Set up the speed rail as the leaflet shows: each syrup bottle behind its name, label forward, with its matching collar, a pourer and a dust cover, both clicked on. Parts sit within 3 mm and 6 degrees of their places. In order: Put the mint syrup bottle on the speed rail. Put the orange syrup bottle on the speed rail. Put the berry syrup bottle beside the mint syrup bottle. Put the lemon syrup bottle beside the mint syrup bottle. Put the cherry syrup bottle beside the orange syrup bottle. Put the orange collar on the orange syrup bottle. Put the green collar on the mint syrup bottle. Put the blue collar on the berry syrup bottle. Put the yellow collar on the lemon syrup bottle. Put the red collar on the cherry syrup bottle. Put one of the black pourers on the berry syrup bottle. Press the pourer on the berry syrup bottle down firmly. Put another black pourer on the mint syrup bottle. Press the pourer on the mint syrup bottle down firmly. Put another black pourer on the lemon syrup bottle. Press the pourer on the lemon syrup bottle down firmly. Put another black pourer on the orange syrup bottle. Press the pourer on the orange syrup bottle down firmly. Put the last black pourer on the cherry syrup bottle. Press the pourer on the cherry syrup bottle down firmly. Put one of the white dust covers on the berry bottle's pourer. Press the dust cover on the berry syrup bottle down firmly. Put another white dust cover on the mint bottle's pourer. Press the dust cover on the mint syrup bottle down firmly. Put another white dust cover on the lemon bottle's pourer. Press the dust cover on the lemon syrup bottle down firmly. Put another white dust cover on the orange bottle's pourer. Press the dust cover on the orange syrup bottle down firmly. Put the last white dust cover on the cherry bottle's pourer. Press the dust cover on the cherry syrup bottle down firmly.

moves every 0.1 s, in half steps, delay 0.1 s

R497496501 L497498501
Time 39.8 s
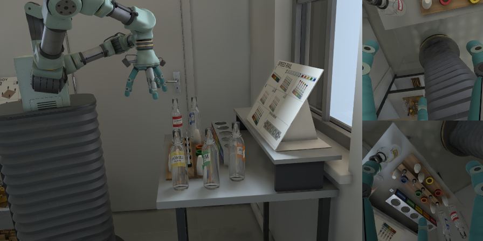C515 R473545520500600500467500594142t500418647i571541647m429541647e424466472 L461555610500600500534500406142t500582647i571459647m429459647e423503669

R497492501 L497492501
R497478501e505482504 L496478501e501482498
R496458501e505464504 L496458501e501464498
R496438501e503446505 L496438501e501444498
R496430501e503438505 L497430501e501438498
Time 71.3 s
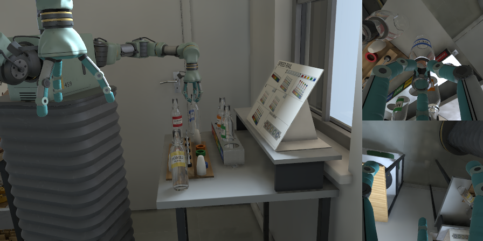C515 R442528411500600500535500594142t500418647i571541647m429541647e374449405 L517573630500600500523500597021t500517646i517490646m484490647e451510658

L463392420500486500500t500487494i484508492m517511491
L463408391500484500500
L469426372500482500500
L480446358500482500500
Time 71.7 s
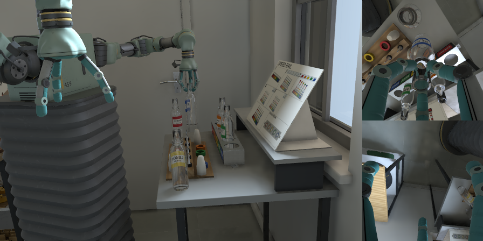C515 R442528411500600500535500594142t500418647i571541647m429541647e374449405 L512558616501600500516500599021t500517646i517490646m484490647e454509657

Re506500500 L492462354499482502500e594502445
L506474350499482502500e606502430
L518482350500482500500e612502417
L532488353500482500500e614504403
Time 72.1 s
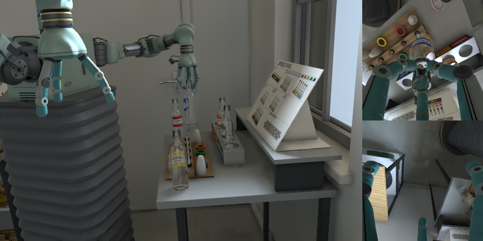C515 R442528411500600500535500594142t500418647i571541647m429541647e374449405 L512554593500600500506500600021t500517646i516490646m484490647e469509648

L544494354500482500500
L557496359498482499500
L568500365498482499500
L580502373498482499500
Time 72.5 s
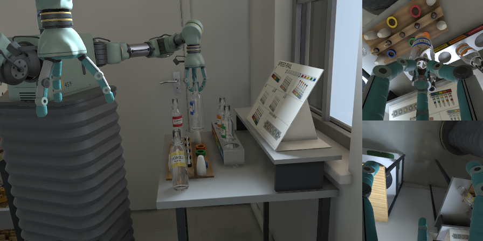C515 R442528411500600500535500594142t500418647i571541647m429541647e374449405 L520554571500600500496500600021t500517646i516490646m484490647e486510631

L592506383500482500500
L602506395500484500500
L606510409501484498500
L600510428499486497500
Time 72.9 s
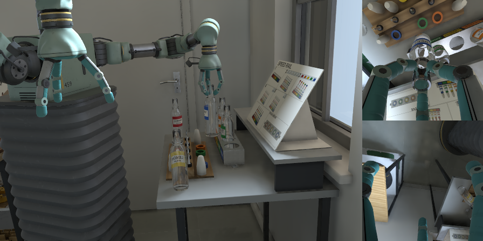C515 R442528411500600500535500594142t500418647i571541647m429541647e374449405 L536555553499600500487500599021t500517646i516490646m484490647e498511611

L589514447499488497500
L567518470
L543522485
L520516496
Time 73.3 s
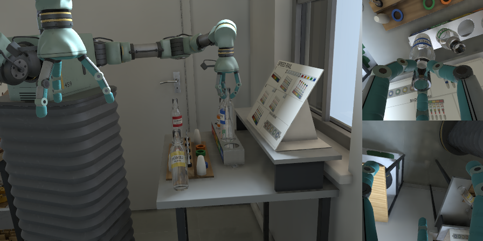C515 R442528410500600500535500594142t500418647i571541647m429541647e374449405 L548559546499600500481500598021t500517646i516490646m484490647e502511599

hold
L501500503
hold
hold
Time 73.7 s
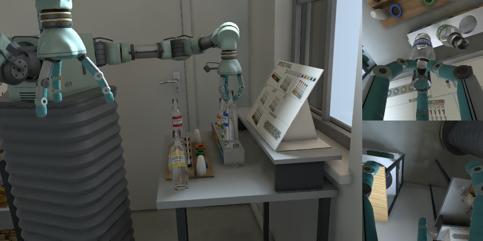C515 R442528411500600500535500594142t500418647i571541647m429541647e374449405 L549560546500600499481500598021t500517646i516490646m484490647e502512598

hold
hold
hold
L497496503
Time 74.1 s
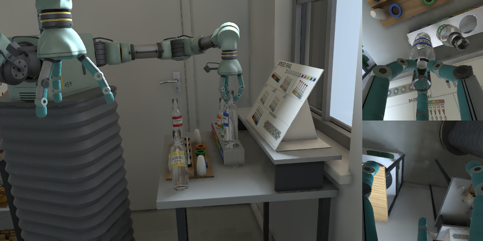C515 R442528411500600500535500594142t500418647i571541647m429541647e374449405 L550560546500600500481500598021t500517646i516490646m484490647e502512598

hold
hold
L499510502
L502524501
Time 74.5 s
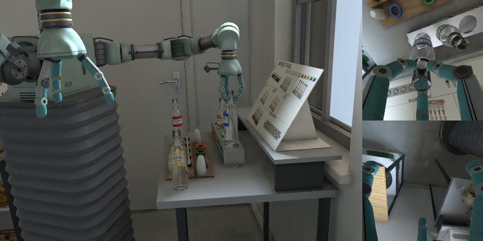C515 R442528411500600500535500594142t500418647i571541647m429541647e374449405 L550560546500600499481500598021t500517646i516490646m484490647e502512598

L502538501
L502546501
L499560502
L497574501
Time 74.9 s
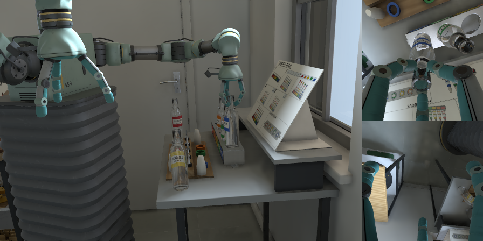C515 R442528411500600500535500594142t500418647i571541647m429541647e374449405 L550568546500600500481500598021t500517646i516490646m484490647e502517598

L497574501
L497562501
L497538501
hold
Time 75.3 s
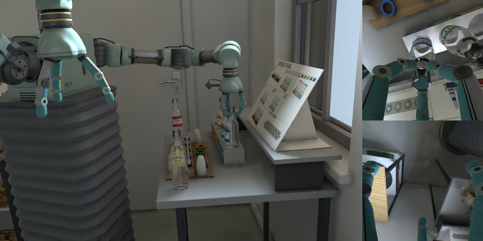C515 R442528411500600500535500594142t500418647i571541647m429541647e374449405 L550579546500600500481500598021t500517646i516490646m484490647e501523598

hold
hold
hold
L497498501t500491496i488507495m513508493
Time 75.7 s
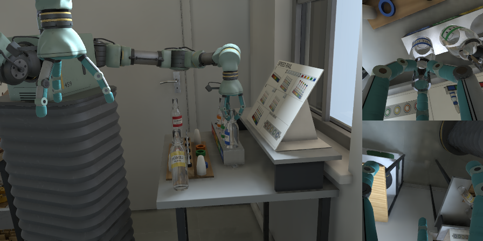C515 R442528411500600500535500594142t500418647i571541647m429541647e374449405 L550580546500600499481500598021t500517646i516490646m484490647e501524598

Lt500497499i496502499m505503498
Lt500501500i501500500m499500500
Lt500502500i501499500m498499500
Lt500503500i502498500m497498500
Lt500504499i503498499m497498499
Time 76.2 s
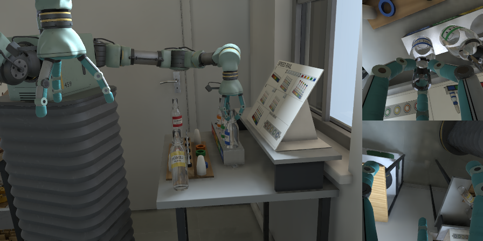C515 R442528411500600500535500594142t500418647i571541647m429541647e374449405 L550580546500600499481501598026t500520647i519489647m481489647e501524598

Lt500508500i506497500m495497500
Lt500508500i504498500m496498500
Lt500504500
hold
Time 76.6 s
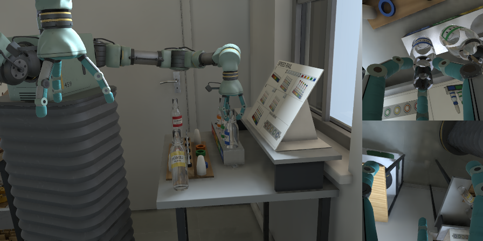C515 R442528411500600500535500594142t500418647i571541647m429541647e374449405 L550580546500600499481500598038t500528647i523487646m477486647e501524598

L497494501t500499500
L497482501
L496462501
L492434497
L486408491t500502500i502499500m498499500
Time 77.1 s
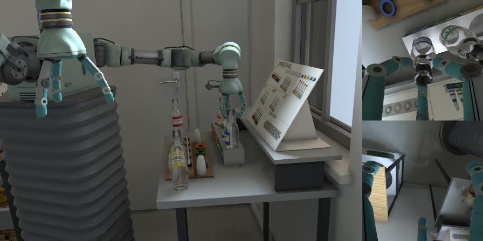C515 R442528411500600500535500594142t500418647i571541647m429541647e374449405 L550576546500600500481500598038t500527647i523487646m477486647e502521598

L468392475500508500500
L447390455500518500500i502499500
L422410430500534500500
L403436411500548500500
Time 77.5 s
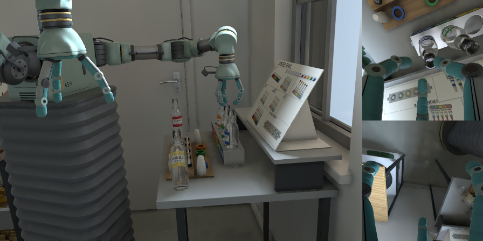C515 R442528411500600500535500594142t500418647i571541647m429541647e374449405 L544560541500600499489501599042t500529647i525486647m475485647e503512597

L390466398500556500500
L383486394502558501500
L382502393502560501500
L382512393500560500500
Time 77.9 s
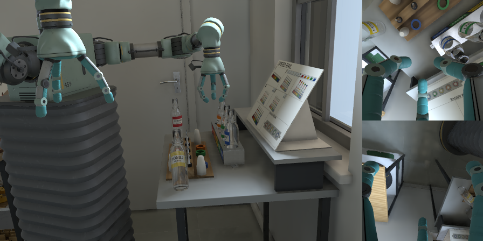C515 R442528411500600500535500594142t500418647i571541647m429541647e374449405 L527556524500600500519500598042t500529647i525485647m475485647e504510590

L382518393500560500500
L383524396499560502500
L388526400499560502500
L396528407499558502500
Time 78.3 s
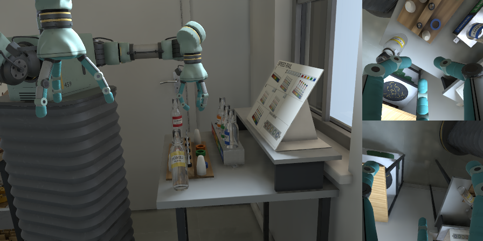C515 R442528410500600500535500594142t500418647i571541647m429541647e374449405 L509559507500600500550499587042t500529647i525485647m475485647e505512576

L411530420497552501500
L427532436498540499500
L451534458498526499500e493536451
L472534478e494536473
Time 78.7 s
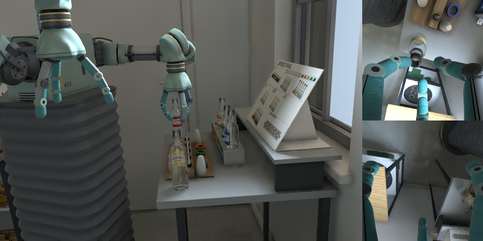C515 R442528410500600500535500594142t500418647i571541647m429541647e374449405 L497565495500600500569500572042t500529647i525485647m475485647e505515565

L487524494e496526486
hold
hold
hold
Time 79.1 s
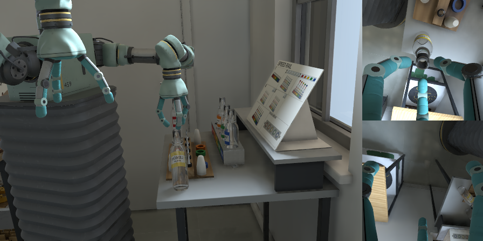C515 R442528410500600500535500594142t500418647i571541647m429541647e374449405 L495568494500600500571500571042t500529647i525485647m475485647e504519564

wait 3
L499498504
hold
hold
L501512504
L501528504
L500550506
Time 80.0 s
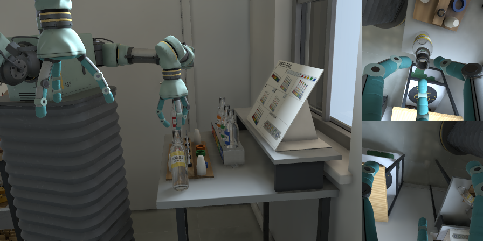C515 R442528410500600500535500594142t500418647i571541647m429541647e374449405 L495570494500600500571500571042t500529647i525485647m475485647e504520564

L499560504
L499558504
L499548504
L499530502500500500500
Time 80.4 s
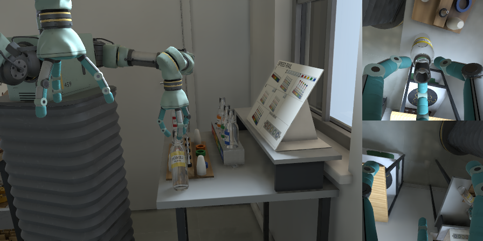C515 R442528410500600500535500594142t500418647i571541647m429541647e374449405 L495579495500600500571500571042t500529647i525485647m475485647e503526564

hold
hold
Lt500495500i497502500m504503500
L497498503i496502500m505503500
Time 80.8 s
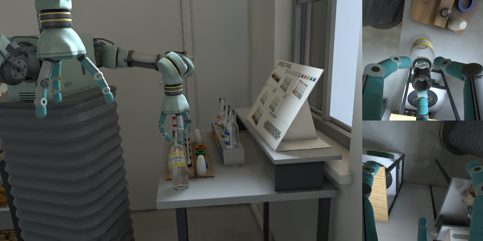C515 R442528410500600500535500594142t500418647i571541647m429541647e374449405 L495581494500600500571500571041t500528647i525486647m475486647e503527564

Lt500495500i496502500m505503500
Lt500495500i496502500m505503500
Lt500495500i496502500m505503500
Lt500495500i496503500m505503500
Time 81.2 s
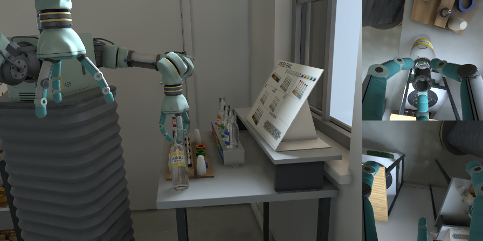C515 R442528410500600500535500594142t500418647i571541647m429541647e374449405 L495581495500600500571500571028t500521647i520488647m481489647e503527564

Lt500495500i496503500m501500499
Lt500499500i496503500m500500499
Lt500497498i496502498m506504497
Lt500492496i491505495m513508494
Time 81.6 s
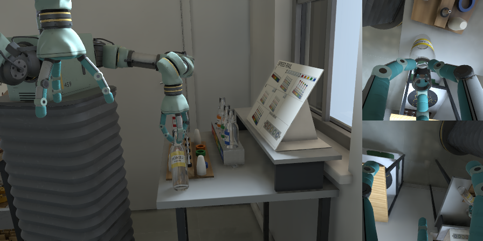C515 R442528410500600500535500594142t500418647i571541647m429541647e374449405 L495581495500600500571500571024t500519647i517490647m482490647e503527564

L499494504t500490495i489506494m515509493
L499480504
L498458506
L495426515500492500500t500490496i488505494
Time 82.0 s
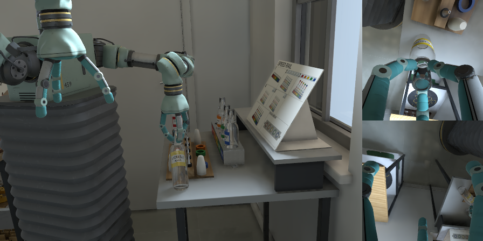C515 R442528410500600500535500594142t500418647i571541647m429541647e374449405 L495579495500600500571500571022t500518646i517491646m484490646e503526565

L489402532500484500500t500489495i486506493m515509492
L487390565500472500500t500488494i485507492m516510491
L485394596500462500500i484508492m517511491
L491408623500454500500
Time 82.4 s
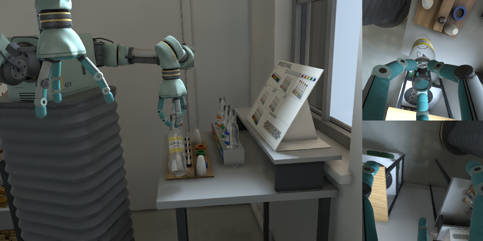C515 R442528410500600500535500594142t500418647i571541647m429541647e374449405 L494564502500600500562500579021t500518646i517491646m484490646e505517571

L497426642500452500500t500488495
L511444651500450500500
L522458655500450500500
L534468652500450500500
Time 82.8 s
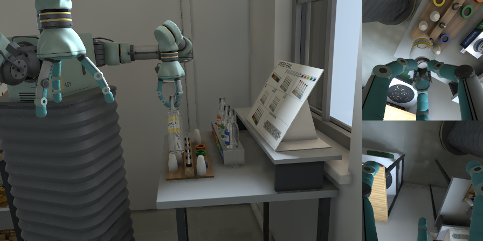C515 R442528411500600500535500594142t500418647i571541647m429541647e374449405 L495554524500600499539500592021t500518646i517491646m484491647e504513592

L544476652502450501500
L554482649501452503500
L563484645501452503500
L574488640500452500500
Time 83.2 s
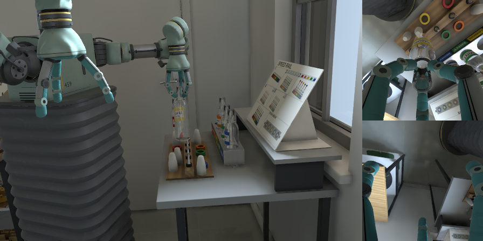C515 R442528411500600500535500594142t500418647i571541647m429541647e374449405 L503552547500600500513501599021t500518646i517491646m484491647e496511615

L583490637500450500500
L592494630501450498500
L600496624503450499500
L608500614503452499500
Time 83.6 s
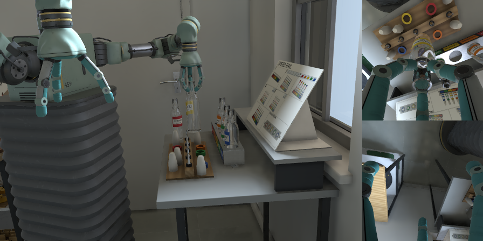C515 R442528411500600500535500594142t500418647i571541647m429541647e374449405 L517551568500600499487501599021t500518646i517491646m484491647e487510630

L615504605501452498500
L620510595500452500500t500487494i484507492m516512491
L622514583501452498500
L613524565501458498500
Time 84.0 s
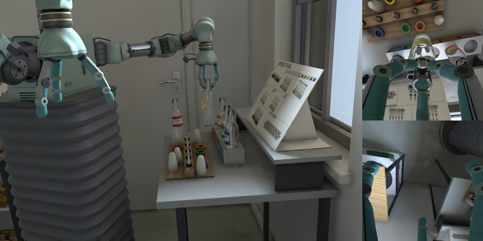C515 R442528411500600500535500594142t500418647i571541647m429541647e374449405 L536553584499600499461500592021t500518646i517490646m484491647e486510631

L597532545503466499500
L566538524
L537538508501488498500
L515526501501496498500
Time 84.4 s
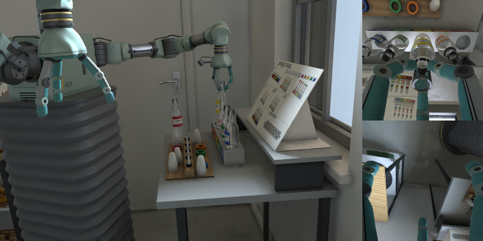C515 R442528411500600500535500594142t500418647i571541647m429541647e374449405 L549559590499600500448500585021t500518646i517490646m484491647e490512626

L503512499
L498502499
hold
hold
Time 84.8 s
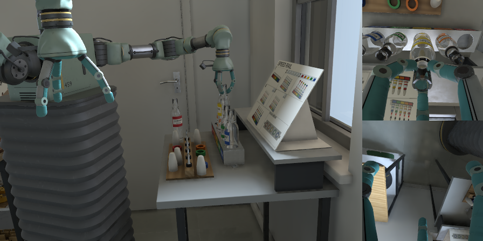C515 R442528411500600500535500594142t500418647i571541647m429541647e374449405 L549561590500600500448500585021t500518646i517490646m484491647e490513626

hold
hold
hold
L495494496
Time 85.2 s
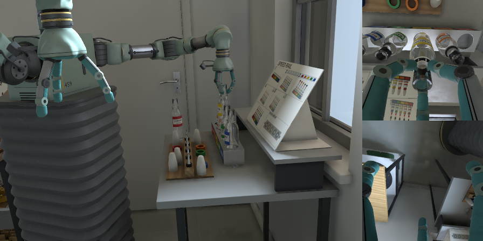C515 R442528411500600500535500594142t500418647i571541647m429541647e374449405 L550561590500600500448500585021t500518646i517490646m484491647e490513626

hold
L495494496
hold
hold
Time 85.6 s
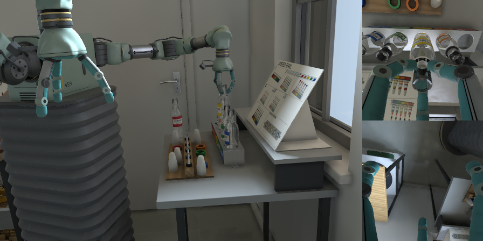C515 R442528411500600500535500594142t500418647i571541647m429541647e374449405 L549561589500600500448500585021t500518646i517490646m484491647e490513626

hold
L503496499500490500500
L505498497500480500500
L505508497500480500500
